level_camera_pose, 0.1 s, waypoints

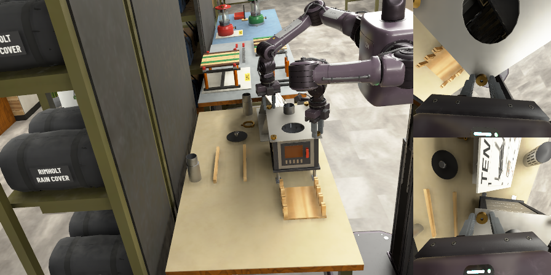R 196 830 1747, 0 100 0, 99 0 12, 33. L 354 829 1434, 1 100 0, 73 0 68, 33. Base. Camera 1061, -7 48 87, 99 14 0
R549708687500600500599500512033 L588707608501600500573500568033 B500500500

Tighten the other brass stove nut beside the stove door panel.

R549707687500600500599500515000 L588707609500600500570500571000 B500499500
